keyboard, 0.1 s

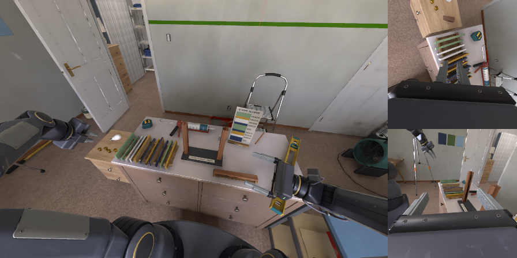R 214 429 248, -87 7 48, 46 -18 87, 110. L -460 426 402, -1 82 58, 50 -49 71, 19. Base. Camera 740, 0 68 73, 100 0 0

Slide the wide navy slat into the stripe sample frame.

R> w1 L> d15 f10 w20 k2 e5 j3
